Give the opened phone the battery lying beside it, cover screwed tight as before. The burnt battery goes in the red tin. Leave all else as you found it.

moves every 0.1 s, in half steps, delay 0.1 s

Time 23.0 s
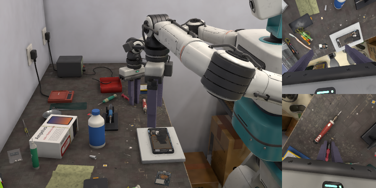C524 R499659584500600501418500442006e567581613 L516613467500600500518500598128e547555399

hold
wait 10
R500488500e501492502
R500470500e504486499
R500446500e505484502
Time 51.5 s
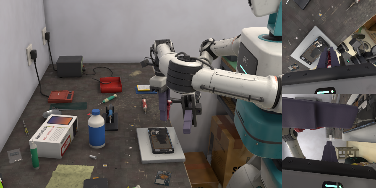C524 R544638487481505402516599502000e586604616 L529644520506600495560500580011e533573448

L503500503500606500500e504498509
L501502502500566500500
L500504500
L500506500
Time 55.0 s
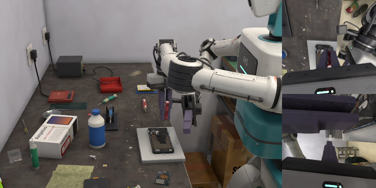C524 R544638487481505402516599502000e586604616 L529644521502600493595500530011e534574451

hold
hold
L499508498502452499500e498496494
L497508499502404499500
L497508499500388500500
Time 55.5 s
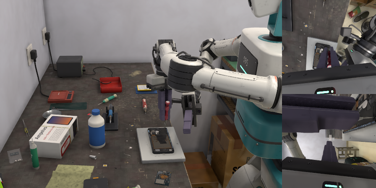C524 R544638487481505402516599502000e586604616 L528644520504600494585500553011e534573450

L499508496500386500500
L499508496500386500500e494494481
L499508496500386500500
L501508497500384500500
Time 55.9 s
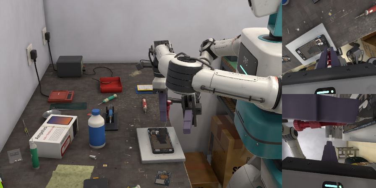C524 R544638487481505402516599502000e586604616 L528644520508600499515500599011e533573447

L501508497500384500500e495492478
L503508497500386500500e497486482
L503508497498386501500e498490484
L504508499498386501500e500486489
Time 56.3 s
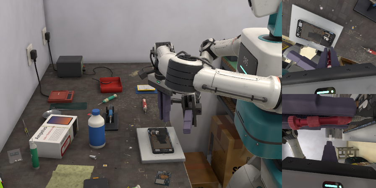C524 R544638487481505402516599502000e586605616 L528644519505600505433500575011e532570442

L504508499500384500500e501482491
L504508499500384500500e502482495
L504508500500386500500e504482505
L503508501499386498500e506480509
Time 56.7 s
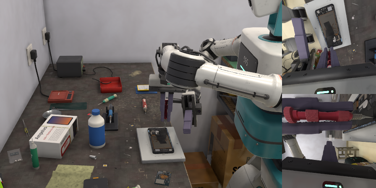C524 R544638487481505402516599502000e586604616 L529644519499600508400500496011e532566440

L503508501499386498500e507480512
L503508503500386500500e507484519
L503508503500384500500e509482522
L501508504500384500500e510482526
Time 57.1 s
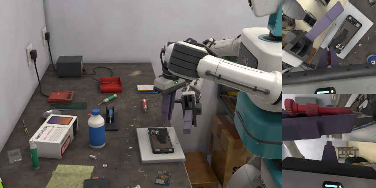C524 R544638487481505402516599502000e586604616 L530644519494600504439500421011e534561442

L501508504500386500500e511486528
L500508504500386500500e513486527
L500508504500386500500e513488527
L499508503500386500500e512490525
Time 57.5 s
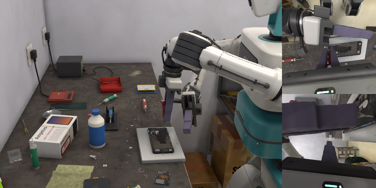C524 R544638487481505402516599502000e586604616 L530644520493600498521500402011e536557448

L497508503501384502500e511492522
L496508501501384502500e509494518
L496508501502394499500e508494514
L497508499500434500500e505498507
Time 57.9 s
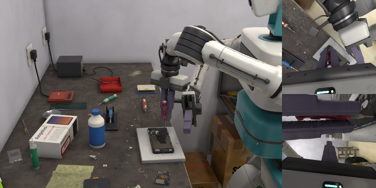C524 R544638487481505402516599502000e586604616 L529644521497600493588500453011e539555454

hold
hold
hold
L500500500
L500494500500506500500
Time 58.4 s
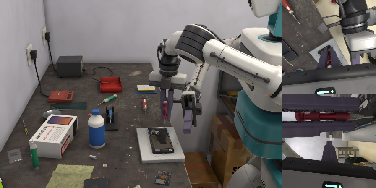C524 R544638487481505402516599502000e586604616 L529644521498600493596500471011e540554455

L502494499500548500500
L503498497500592500500e491504484
L503500497500610500500
L502500499499612498500
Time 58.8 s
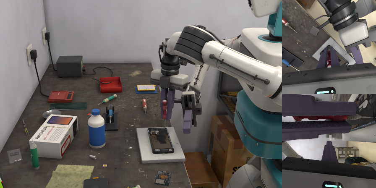C524 R544638487481505402516599502000e586604616 L530644520495600494579500438011e539555453

L501500497499612498500e488512477
L501500497500612500500
L500500496500612500500
L500500496499614498500e488518475
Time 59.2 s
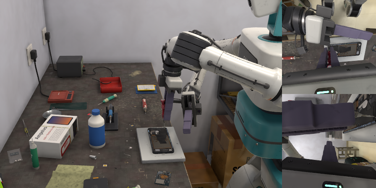C524 R544638487481505402516599502000e586604616 L530644520492600500504500400011e536557447

L499500496500614500500
L499500498500612500500e491516478
L497502499498612501500
L497500499500614500500
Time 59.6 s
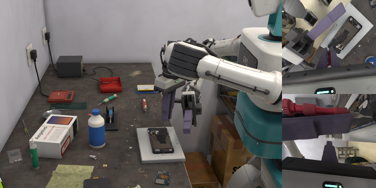C524 R544638487481505402516599502000e586604616 L530644519495600506426500433011e533562442

L497500497500614500500e494522490
L496500500500614500500
L498500501500614500500
L498500501500614500500e499518507
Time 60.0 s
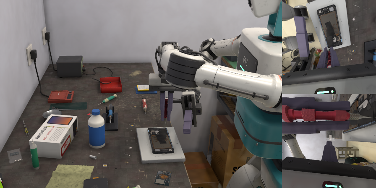C524 R544638487481505402516599502000e586604616 L529644519501600507401500514011e532567440

L496502501501614502500
L497500503501614502500e501514519
L499500503500614500500
L500500504500614500500e505506522
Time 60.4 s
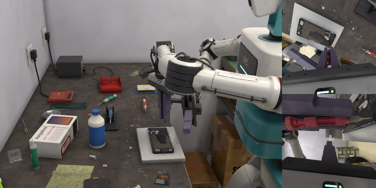C524 R544638487481505402516599502000e586604616 L528644519506600504447500585011e532571442

L500500504500612500500
L500500504500612500500
L501500502500614500500e506502519
L501500502500614500500
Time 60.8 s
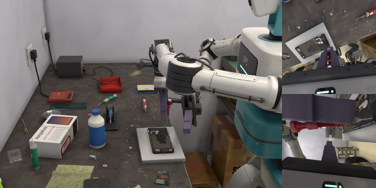C524 R544638487481505402516599502000e586604616 L528644520507600497531500595011e533574447

L501500502500614500500
L503500503500606500500e503502507
L503502501500564500500
L500504500500522500500
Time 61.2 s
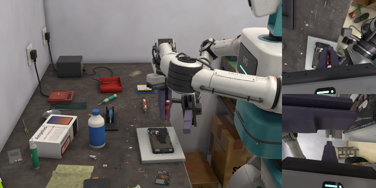C524 R544638487481505402516599502000e586604616 L529644521503600493592500539011e534574451

L500508500
L500510500
hold
hold
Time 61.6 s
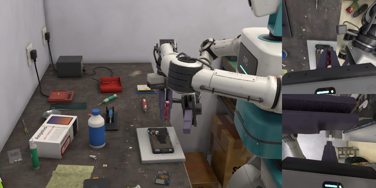C524 R544638487481505402516599502000e586604616 L529644521502600493596501530011e534574451

L500502500
L500496500
hold
L498496501
L498500501
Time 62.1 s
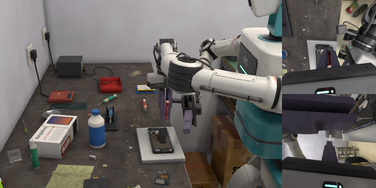C524 R544638487481505402516599502000e586604616 L529644521502600493595500530011e534574451

L500504500
L500508500
L500508500
L500508500
hold
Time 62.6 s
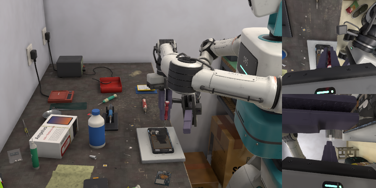C524 R544638487481505402516599502000e586604616 L529644521502600493595500530011e534574451

hold
L498508501500452500500e500498494
L497508499500404500500e498496490
L497508497502388499500e494504485
L497508497500386500500e494502481
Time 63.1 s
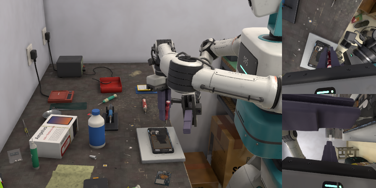C524 R544638487481505402516599502000e586604616 L528644520505600494572500569011e534574450

L499508496500384500500e494496481
L499508496501384502500
L500508496501386502500
L501508497500386500500e495492478
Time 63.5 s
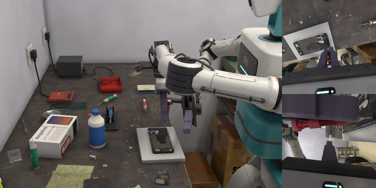C524 R544638487481505402516599502000e586605616 L528644520507600501493500600011e532573445

L501508497498384501500
L503508497498384501500
L503508497500386500500e498488486
L504508499500386500500e501484491
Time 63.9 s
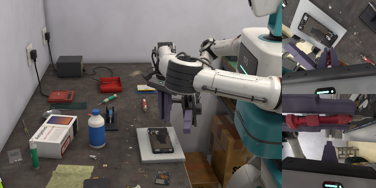C524 R544638487481505402516599502000e586604616 L529644519504600506419499558011e532571441

L504508499499384498500e502482495
L504508499499384498500e503482503
L504508500500386500500e505480507
L503508501500386500500e506482515
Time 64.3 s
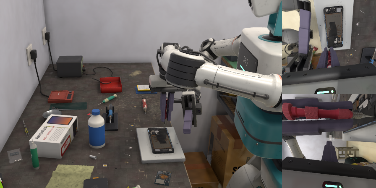C524 R544638487481505402516599502000e586604616 L529644519498600507403500475011e532566440

L503508501499386498500e507484519
L503508503499386498500e509484522
L501508504500384500500e510484526
L501508504500384500500e510486526
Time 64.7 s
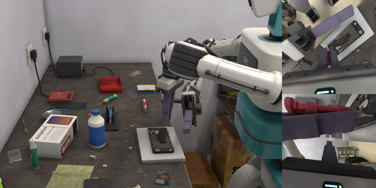C524 R544638487481505402516599502000e586604616 L530644520493600503457500410011e534562444

L501508502500386500500e510488526
L499508503502386499500e510490524
L499508503502384499500e510494524
L499508503500386500500e510494524
